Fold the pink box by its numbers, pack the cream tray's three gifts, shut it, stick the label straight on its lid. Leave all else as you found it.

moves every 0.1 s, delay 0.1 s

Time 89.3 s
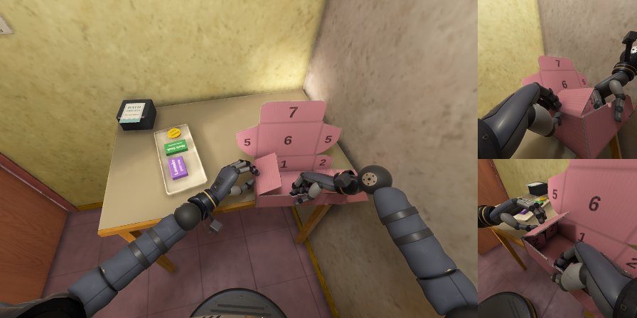C553 R545653326450581468455507589000t514538624i520553625m505550623r489546619l473549609e605621245 L513644338579552533476574438010t512457618i521434624m504432623r487423622l472421609e413627254 E503552

L509500497508516509500t503513505i500501501m500502502
L509501496508516509500t504517505i500493501m500493502r500496500l501496500
L510503496508516509500t505516504i500491501
L509503496508515509500t506511503i500492501m500492502
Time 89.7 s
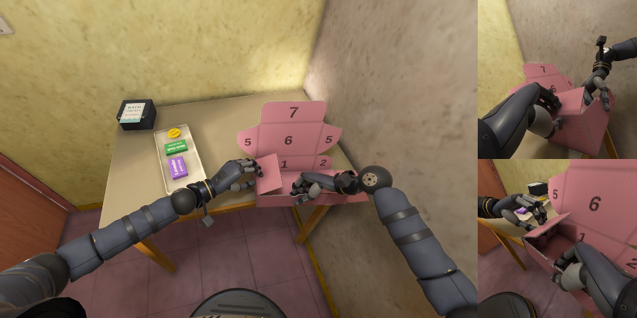C553 R545653326450581468455507589000t514539624i520554625m505550623r489546619l473549609e604621245 L515643337577559523454577456030t509473623i521429625m504427624r487425622l473423610e405618270 E503552

L508502497507515509500t506507501
Rt502534482i499480490 L506502497506513508500t506498501i500507500m500510501r500516499l500516500
L504502498505510506500m500511500
L503503498503507503500t505496501
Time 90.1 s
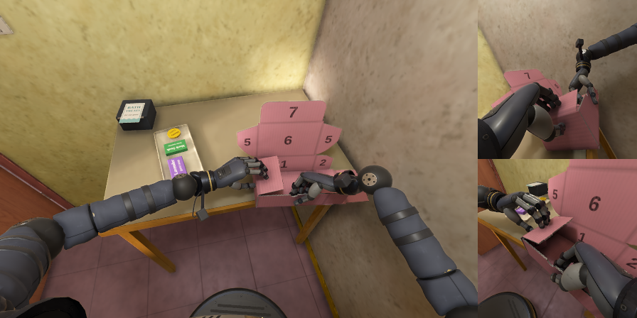C553 R545653326450581468455507589000t514538624i522553625m505550623r489546619l473549609e604621245 L517642336573566515439574473034t510479624i521432625m504429626r487434622l472434610e403608282 E503552

Lt505496500r500501500
Rt501535482i498481491m500496498 L503504498m500504499r500501500
Lt504496500
Li500499500
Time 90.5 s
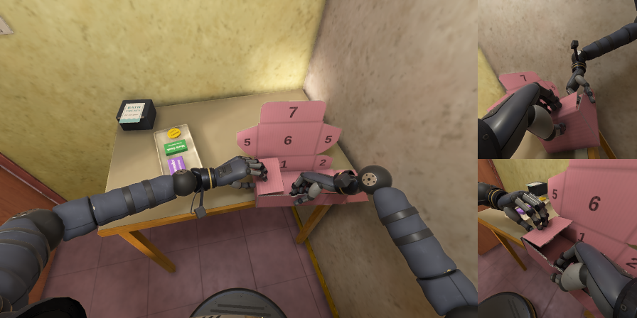C553 R544653326450581468455507589000t513538624i519553625m505550623r489546619l473549609e604621245 L517642336573567514437574476032t510479624i521434625m503431626r487435622l473437610e403607284 E503552

Ri500480490 L504504498499501503500t503498500m500502500
L506504498500504508500t501500500i500501500m501500500r500500499
L508504498500507512500t501502500i500499500m500498500r500498500l500498500
Ri498481491 L508504498499508513500t501503500i500497500m500496500r500497500l500497500
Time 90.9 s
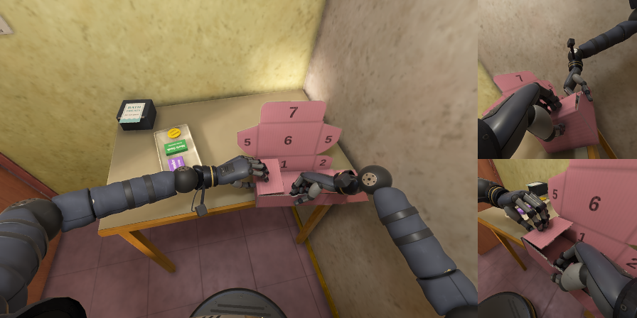C553 R545653326450581468455507589000t514538624i522553625m505550623r489546619l473549609e604621245 L518643335566574511428567480034t508480623i521434625m504430626r487435621l473437610e403600291 E503552

L508504498499507514500t502503500i500495500m500496500r500496500l500495500
Rt501535482i498480490 L508505498500507514500t504506501i500490500m500491500r501494500l500490500
L507506498500507514500t506502501i500496500m500496500r500493500l500495500
L506506498499506514500t506499501r500496500
